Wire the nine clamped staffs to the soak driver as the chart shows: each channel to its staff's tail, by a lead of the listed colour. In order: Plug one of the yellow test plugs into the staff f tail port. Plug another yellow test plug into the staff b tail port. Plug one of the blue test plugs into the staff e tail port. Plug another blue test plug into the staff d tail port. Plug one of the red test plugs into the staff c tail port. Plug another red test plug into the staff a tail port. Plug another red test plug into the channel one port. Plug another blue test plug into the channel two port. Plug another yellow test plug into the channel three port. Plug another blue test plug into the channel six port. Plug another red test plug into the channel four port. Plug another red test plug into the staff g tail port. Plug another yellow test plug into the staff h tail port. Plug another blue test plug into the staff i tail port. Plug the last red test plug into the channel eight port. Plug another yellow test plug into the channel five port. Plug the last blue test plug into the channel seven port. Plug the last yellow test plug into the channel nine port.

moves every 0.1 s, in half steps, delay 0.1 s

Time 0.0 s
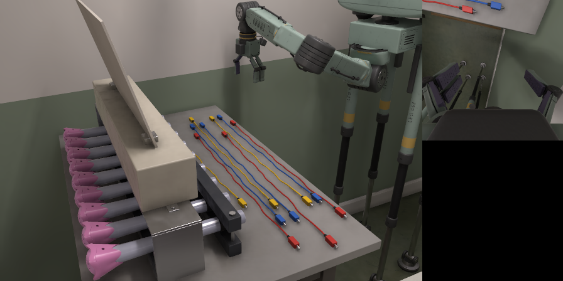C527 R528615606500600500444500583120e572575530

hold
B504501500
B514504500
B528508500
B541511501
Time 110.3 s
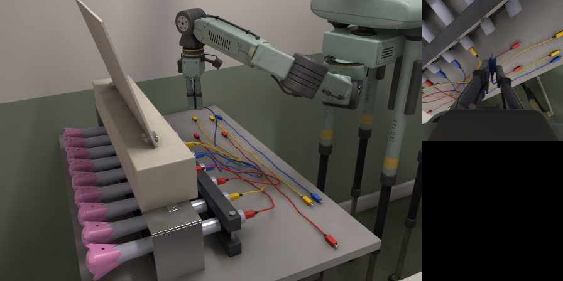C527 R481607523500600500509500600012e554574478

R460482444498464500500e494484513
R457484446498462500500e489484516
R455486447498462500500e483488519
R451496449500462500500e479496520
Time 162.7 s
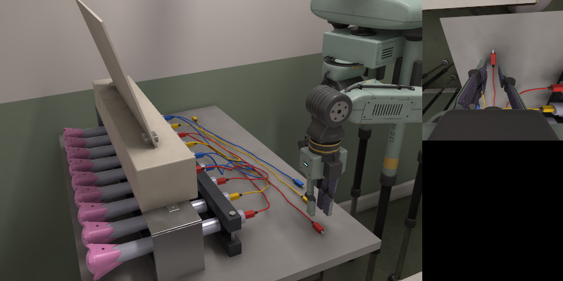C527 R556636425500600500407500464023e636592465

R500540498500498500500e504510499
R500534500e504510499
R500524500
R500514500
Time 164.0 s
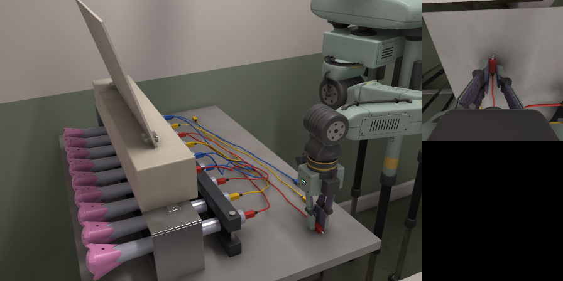C527 R556645425500600500407500463012e636595464

hold
R499474504
R497446509500502500500
R494418513500514500500e491458506
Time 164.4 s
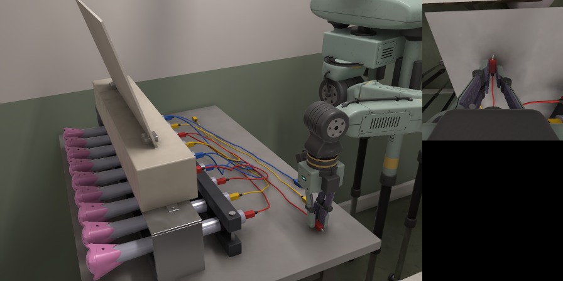C527 R555639426500600500407500464012e636592465

R487408520500524500500e483452505
R468414540500528500500e472456501
R449436559500528500500e465468496
R435458572500530498500e456476491
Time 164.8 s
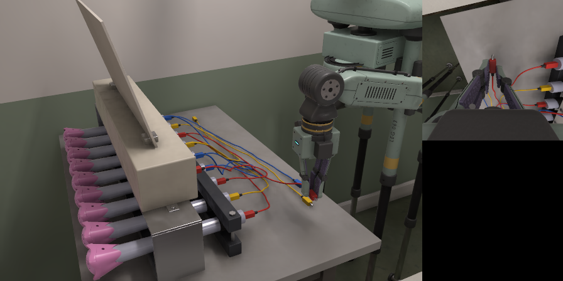C527 R549623434500600500402500481012e631584465

R428472579502530500500e452482490
R428482579502530500500e450486490
R428482581500530500500e446486491
R429482583500528500500e442486492
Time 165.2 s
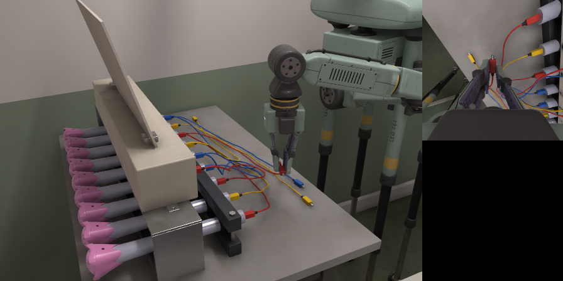C527 R534617451500600499400501504012e620580463

R429482585502528502500e438486494
R435484584502528502500e439486496
R438484589500530500500e437486498
R440482591500530500500e433486501
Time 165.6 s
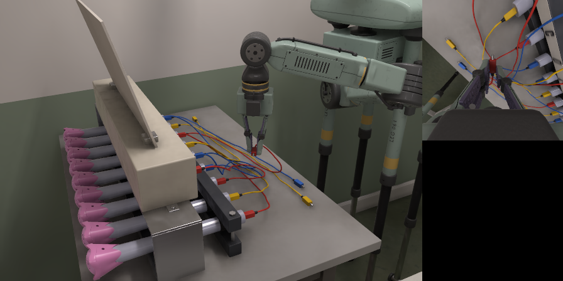C527 R520614469500600500403500524012e607577462

R441482593500530500500e428488504
R440482591502528502500e428486508
R440482591502528502500e425484513
R441482593502530500500e420484518
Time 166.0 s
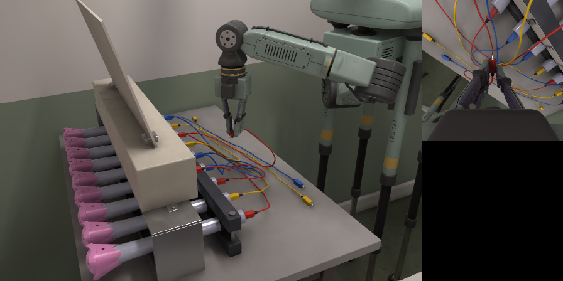C527 R508610488500600500410500544012e591573464

R441484593500530500500e417484524
R436484590500530502500e416486528
R435482584500528502500e414488533
R428482577500528502500e409490540
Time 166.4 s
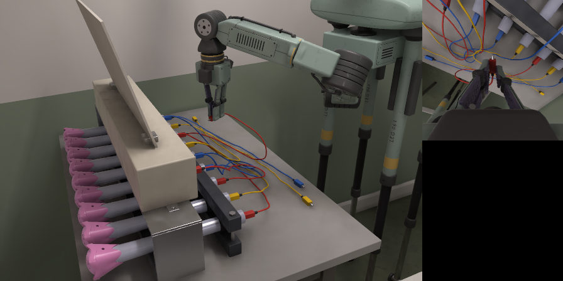C527 R494606508500600500422500563012e572570470

R419484570500530502500e407494548
R414484565500530502500e408498554
R409484562500528502500e407498562
R406486558500528502500e410502568
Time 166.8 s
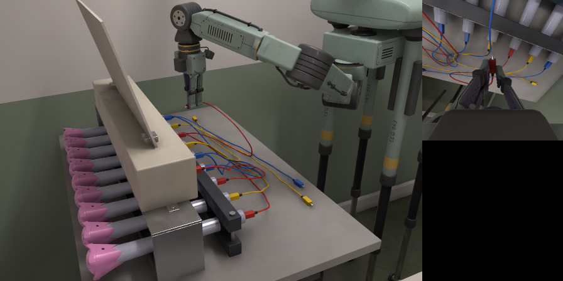C527 R476603522501600500438500578012e552569482

R405492552500530502500e413506573
R403506539498528502500e419514574
R403516524498526502500e427518575
R420520509500520502500
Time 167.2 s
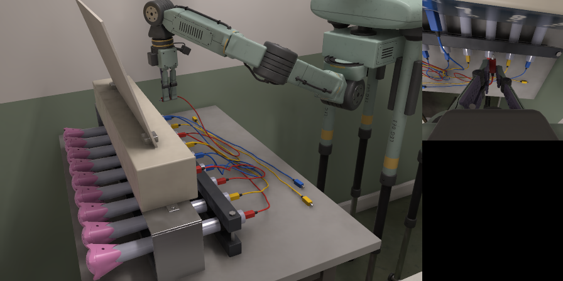C527 R456603531501600500455500589012e534572499

R443518497
R470510493499504504500
R489504494
hold
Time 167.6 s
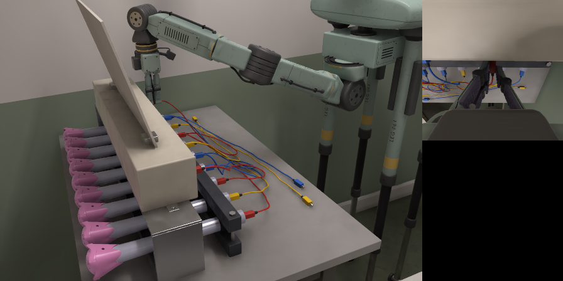C527 R448605531500600500460500592012e530574504

hold
hold
hold
R497500496
R495500495500498498500
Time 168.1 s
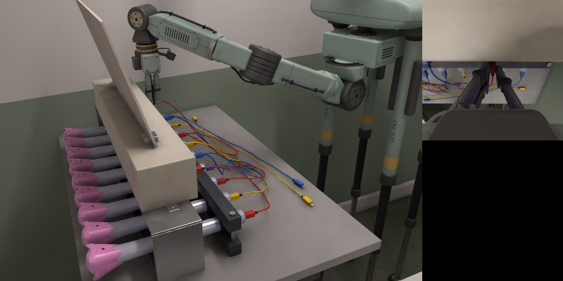C527 R448605530500600500460500592012e530574504

R493500493
R491500493
R489500494
R489500496
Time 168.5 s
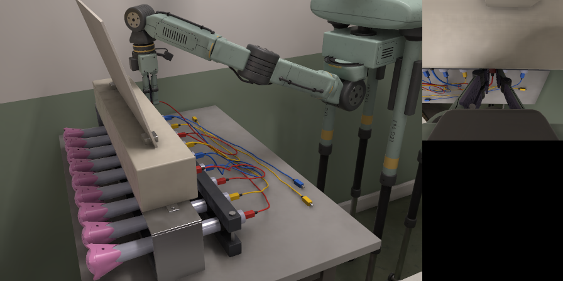C527 R447605529501600500459500591012e528574506

R489500496
R486500490
R484500490
R484500490
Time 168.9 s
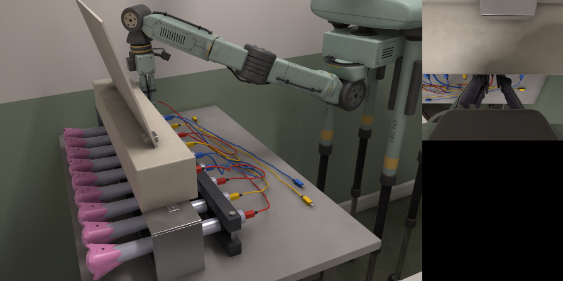C527 R445605529502600501460500591012e526575509

R482502489499498504500
R482500489
R480500487
R498502498500500500500
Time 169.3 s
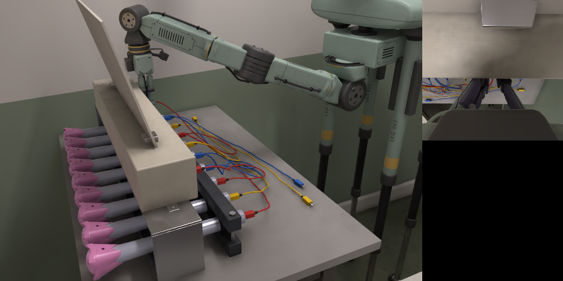C527 R444605529502600501459500591012e526575511

R500502498498500502500
hold
hold
hold
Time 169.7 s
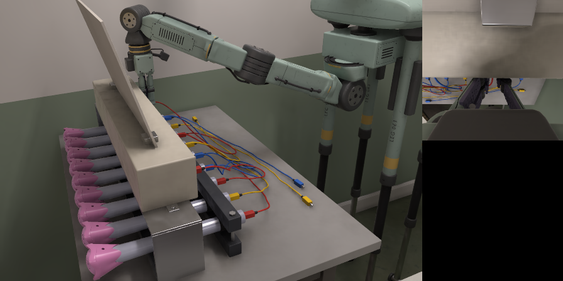C527 R444605529501600500459500591012e526575509

hold
R499500496500498502500
R502500498
hold
hold
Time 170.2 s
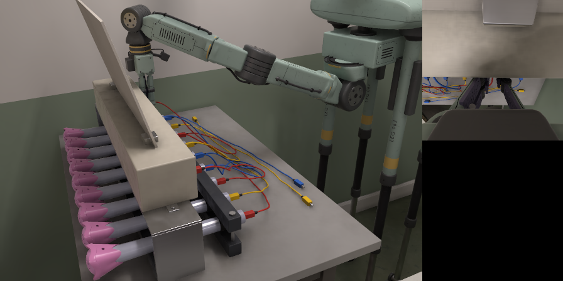C527 R444605529500600500459500591012e527575508

R502500498500500500511
hold
hold
hold
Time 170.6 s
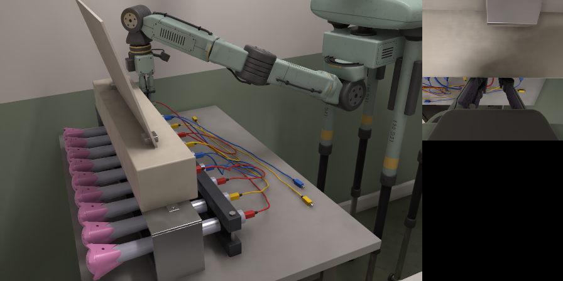C527 R445605528500600501459500591024e527575508

R502496502
R511478504
R525460504500498500500
R551458487500488500500
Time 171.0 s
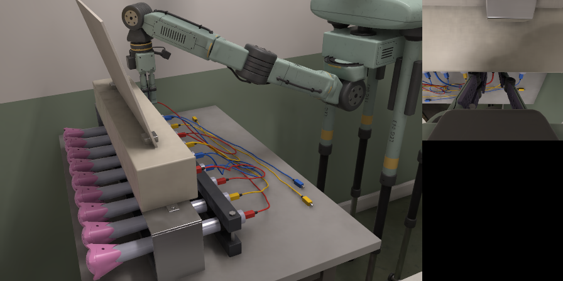C527 R447601529500600500458500591024e528573507

R573472465500476500500e559476427
R586494447500468498500e576482410
R591508438500464498500e584492407
R588518434502464498500e583500415
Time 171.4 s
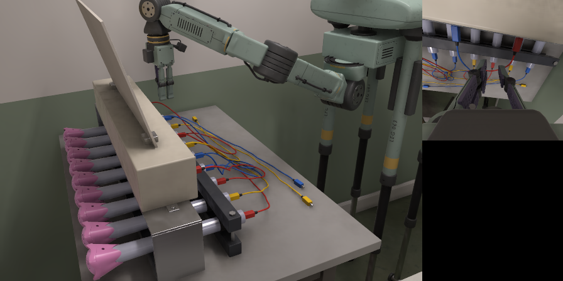C527 R464599519499600499440500580024e543569490

R586520435502464498500e587504425
R588522434502464498500e592502432
R590520434502464498500
R590520432502464498500
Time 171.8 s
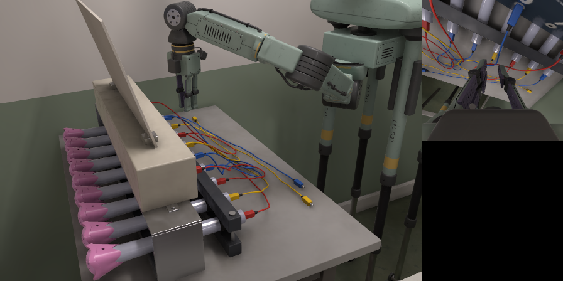C527 R482603506500600500422500562024e562570475

R586522435500464498500
R588524434500464498500e599508461
R588526434502464498500e602508467
R586528435502464498500e601512473
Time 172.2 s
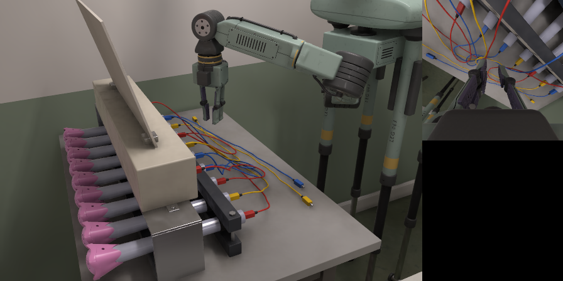C527 R501607492500600500408500540024e583572466

R584530435500466498500e598514480
R584530435500466498500e599516485
R585528437500466500500e598518492
R585528437502464500500e597518498
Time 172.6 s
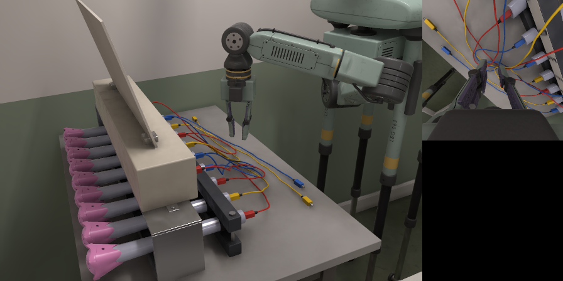C527 R518614479499600500401499516024e605575463

R587530437502464498500e594518505
R587530437500466498500e591518509
R583530437500466498500e587518514
R583528437500464498500
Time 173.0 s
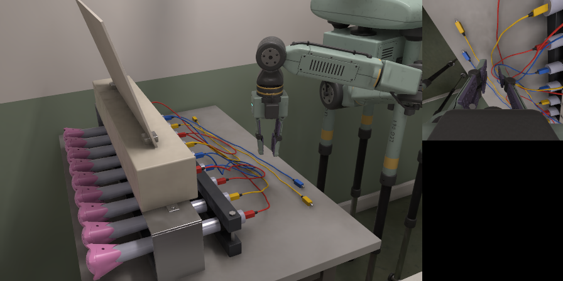C527 R536620465500600500400500490024e625579464

R585532437500464498500
R581540442500466498500
R569546450500468498500
R541550469500474498500e539516514
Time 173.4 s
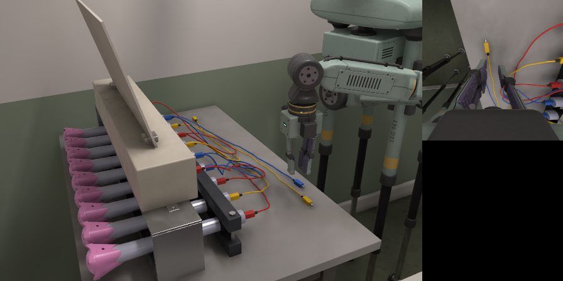C527 R553628453500600500406500465024e640586468

R516548487500482500500
R502528498498490500500
R498510500
hold
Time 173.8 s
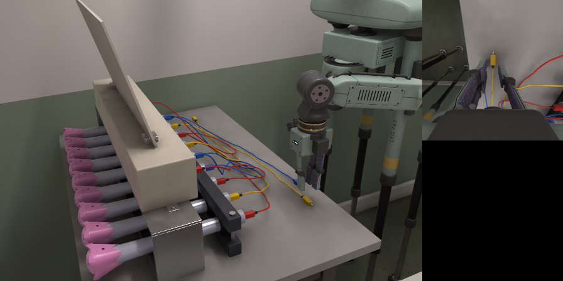C527 R555635451500600500410500457024e643587469

hold
hold
R500512502
R498524502
R498534502500502500500
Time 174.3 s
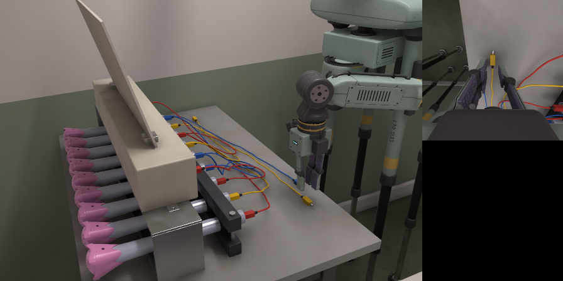C527 R555636452500600500410500457024e643589469

R498538502
R498534500
R500526500
R500514500
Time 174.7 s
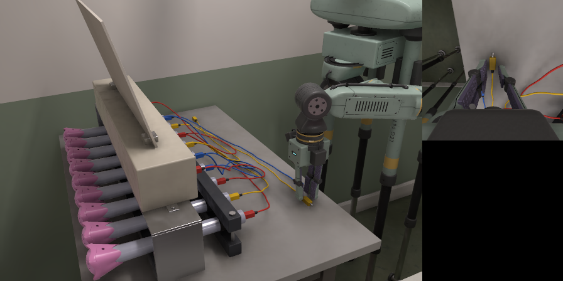C527 R555644452500600500409500458024e643592468

hold
hold
R500500500500500500477
hold
hold
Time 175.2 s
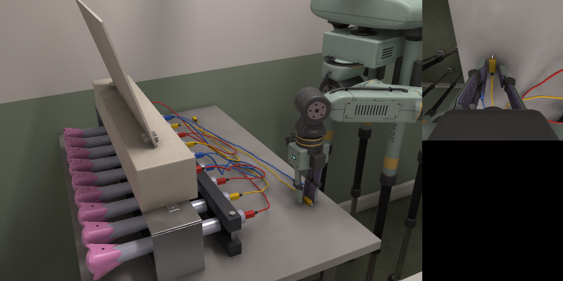C527 R555645452500600500409500458021e643593468

hold
hold
hold
hold
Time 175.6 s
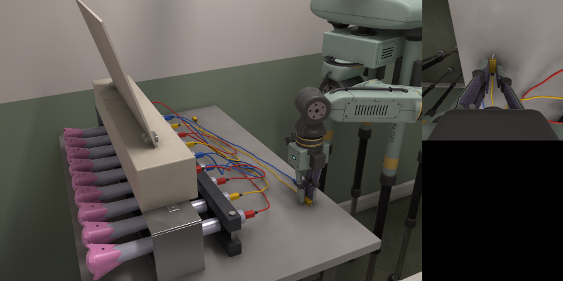C527 R555645452500600500409500458012e643593468

hold
R499474504500502500500
R495448509500506500500e494474503
R490428512500518500500e486464502
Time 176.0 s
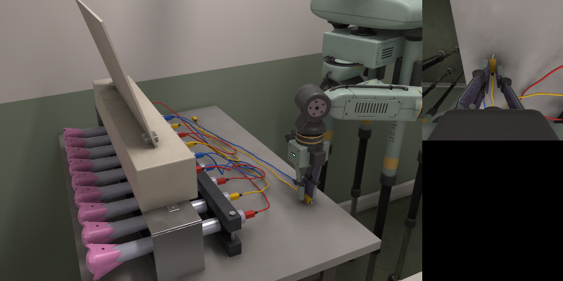C527 R554640452500600500409500460012e643590468

R481424517500530500500e475464498
R464430524500536500500e462470490
R446442529500538500500e444474483
R434456531502538500500e432478479
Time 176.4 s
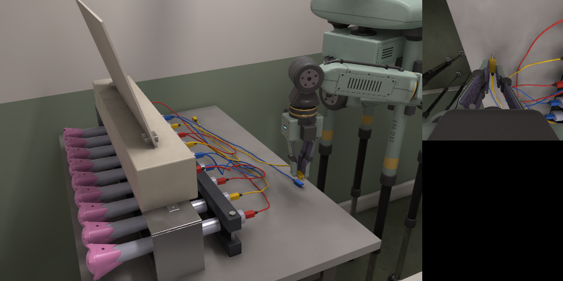C527 R547625457500600500401500483012e635584466

R429464534500538500500
R427470537500538500500
R426472541500538500500
R426474543500538500500
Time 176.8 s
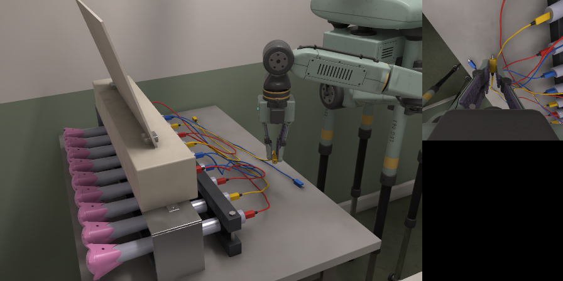C527 R532618465501600500401501511012e619580462

R429472546500538500500e424484494
R433472548500538502500e427482500
R431472548500538502500e425484502
R429472546500538502500e422486505
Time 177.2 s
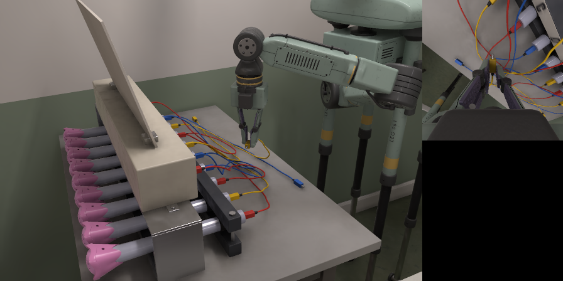C527 R517612475500600500408500538012e602577462

R428472544500538500500
R426472541500538500500
R424474533500538502500
R419474526500538502500
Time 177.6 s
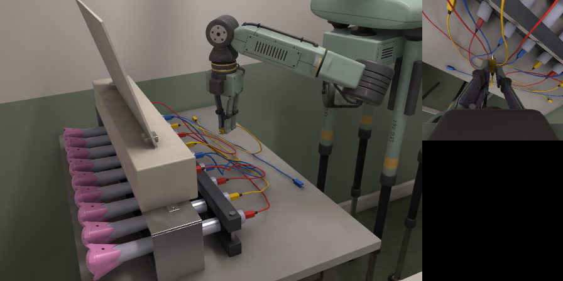C527 R501606484501600500422500563012e584575465

R418476520498538500500
R414478517498538502500e414492533
R415484512498538502500e419492536
R418498506498538502500e425500535
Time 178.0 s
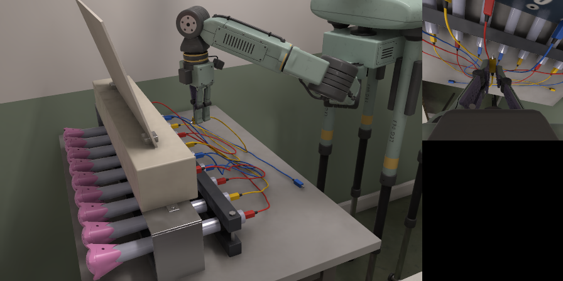C527 R483601487501600500443500582012e565574471

R419512501500536502500e429510534
R432520495500524502500
R450522492498514502500
R475514494
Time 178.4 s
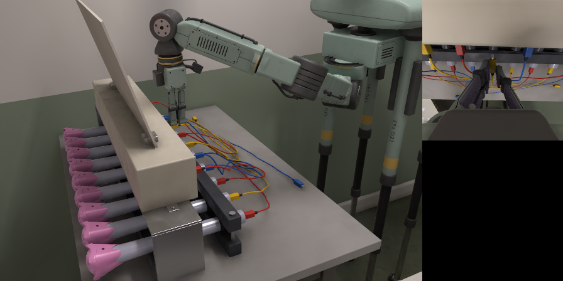C527 R469604487501600500459500591012e553576478

hold
hold
hold
hold
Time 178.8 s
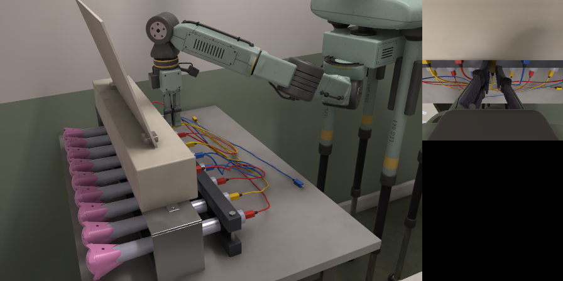C527 R468605487500600500460500592012e552577478

hold
R495500497
R491500495500498498500
R491500493502496498500
R491500493500498500500
R489500494
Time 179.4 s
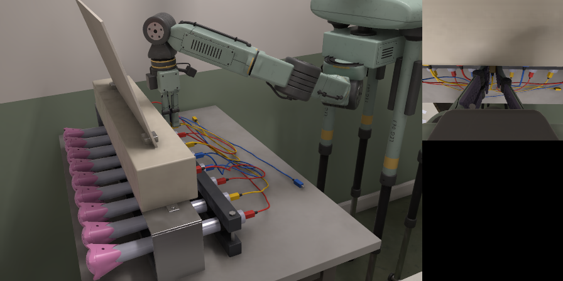C527 R467605486501600500458500591012e550577479

R489500496
R489500494
R487500492
R485500492
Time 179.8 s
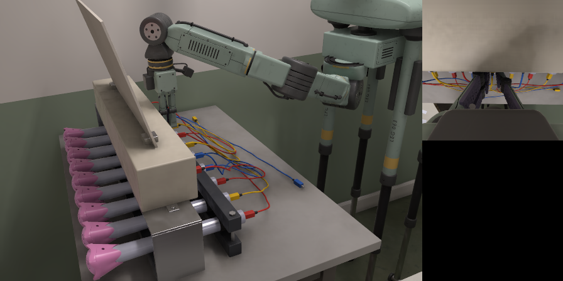C527 R465605485501600500459500591012e548577481

R482500491
R482500491
R482500491
R498502498500500500500
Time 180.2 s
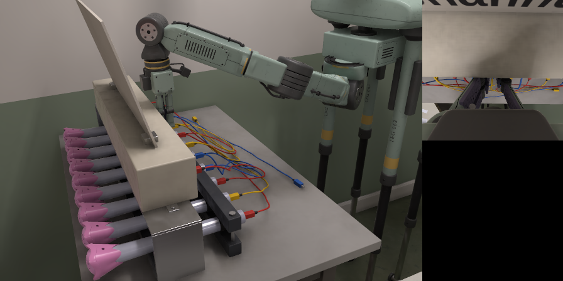C527 R464605485503600501459500591012e546577483

R500502498499500504500
hold
hold
hold
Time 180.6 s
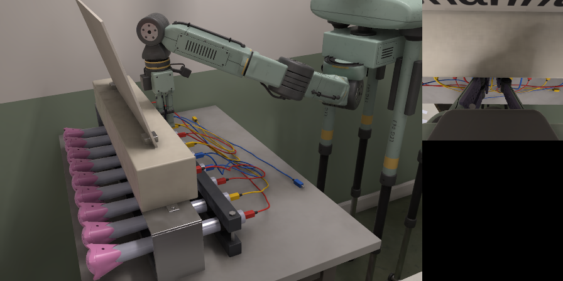C527 R464605485501600501459500591012e547577481

hold
R500500498498498502500
R502500500
hold
hold
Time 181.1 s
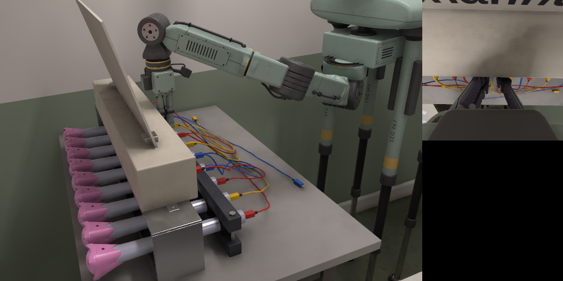C527 R464605485500600500458500591012e548577481

R502500500500500500511
hold
hold
hold
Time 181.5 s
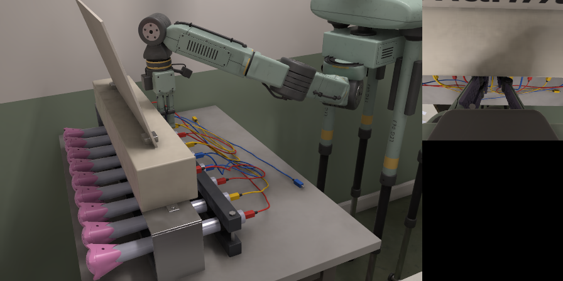C527 R464605485500600500458500591022e548577481

R502496502
R511476504
R526458508500498500500
R548460506500484500500
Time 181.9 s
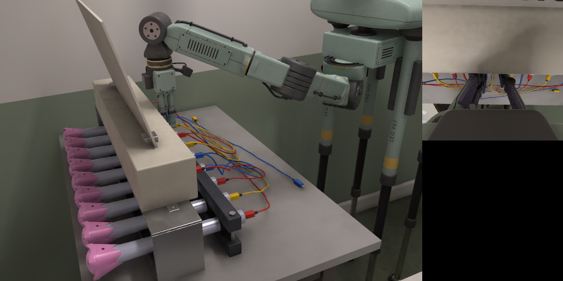C527 R466602485500600500458500591023e549575480

R569480499500470500500e563482465
R580500491502462500500
R581514488502460500500
R577522487502460500500
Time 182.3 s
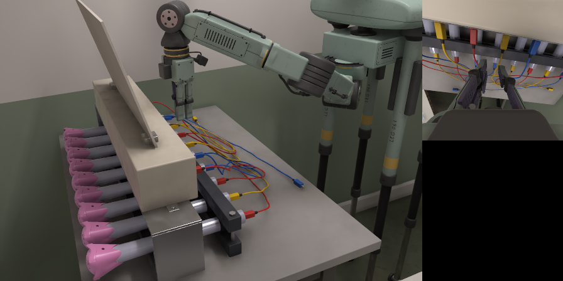C527 R480599485499600500440500580023e564574472

R577526487502460498500
R579526487502460498500
R577526487502460498500e581504474
R577526487502462498500e582502480
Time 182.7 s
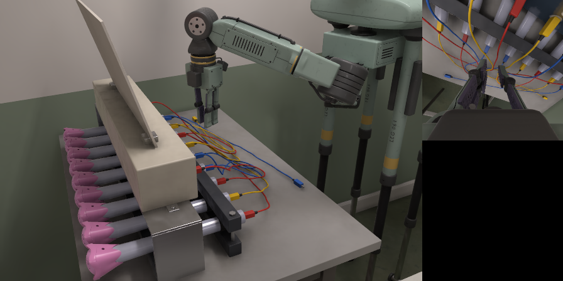C527 R496604482499600500420500560023e581575465

R577528487502460500500
R577530487502460500500
R577530485502460498500
R577530487502460498500
